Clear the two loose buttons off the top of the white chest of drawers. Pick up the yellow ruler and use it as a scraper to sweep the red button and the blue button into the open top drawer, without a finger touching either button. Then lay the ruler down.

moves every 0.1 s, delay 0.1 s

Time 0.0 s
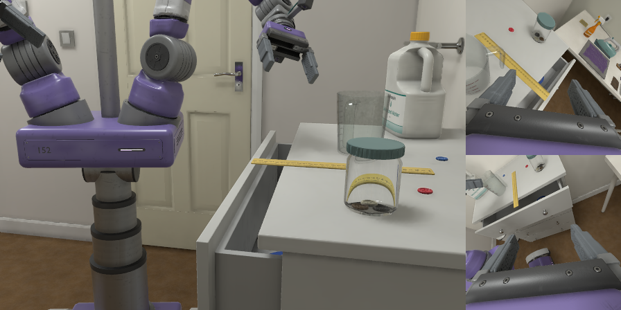C515 R417503428577563497473528408094e354441499 L532515477510558419408473470094e474431544

hold
R500497500 L500497500
R500490500e500491500 L500490500e500491500
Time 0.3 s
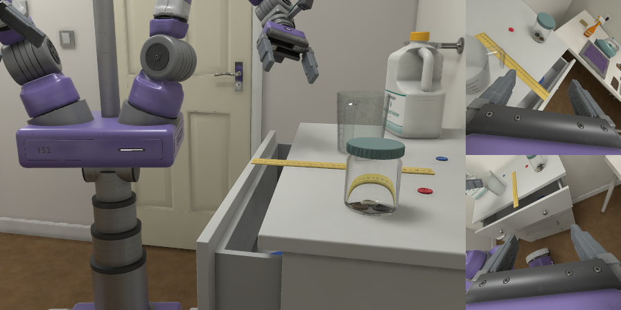C515 R417503428577563497473528408094e354441499 L532515477510558419408473470094e474431544

R500482500e500482500 L500482500e500482500
R500476500e500478501 L500477500e499478500
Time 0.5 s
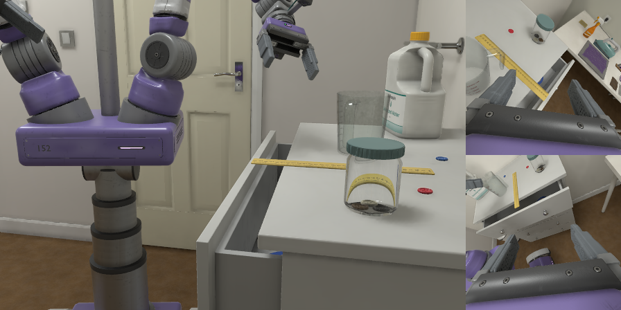C515 R417500428578563497473528408094e354439499 L532512477510558419408473470094e473430545

R500476500e500479501 L500476500e497479501
R500477500e500479501 L500477500e498480501
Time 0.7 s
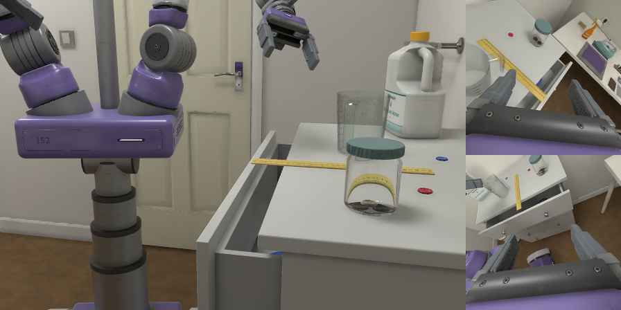C515 R417494428577563497473528408094e354434499 L532507477510558419408473470094e473425545

R500482500e500480499 L500482500e502480500
R500490500e500483498 L500490500e506483498
